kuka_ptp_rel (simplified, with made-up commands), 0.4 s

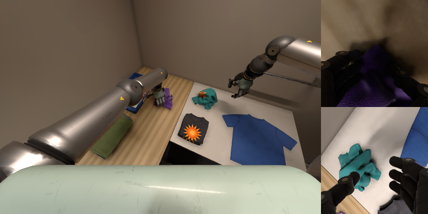R joints 102 63 -108 91 -73 -8 -84, 592 -464 976, 24 -13 -96, -91 -38 -18, 47, tips 0 -33 145, 23 32 146, 0 32 147, -23 32 147. L joints 77 -17 -138 20 -59 36 -10, 645 18 780, -3 -1 -100, 88 47 -3, 43, tips 0 31 145, 23 -29 146, 0 -30 147, -23 -30 146. Torso joints 767. Base. Head 0 56. Camera 126 -3 1481, 56 0 -83, 0 -100 0

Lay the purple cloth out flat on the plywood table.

R: PTP_REL {A1 -0.03, A2 -0.09, A3 -0.01, A4 -0.14, A5 0.02, A6 0.05, A7 -0.05}
R: GRIP(47.9)
L: PTP_REL {A1 -0.11, A2 -0.10, A3 -0.63, A4 -0.17, A5 0.38, A6 0.51, A7 0.34}
L: GRIP(36.1)
L: SET_thumb({thumb_x 0.0, thumb_y -4.4, thumb_z 0.7})
L: SET_index({index_x 0.0, index_y 4.2, index_z 0.0})
L: SET_middle({middle_x 0.0, middle_y 5.2, middle_z 0.0})
L: SET_ring({ring_x 0.0, ring_y 5.4, ring_z 0.7})
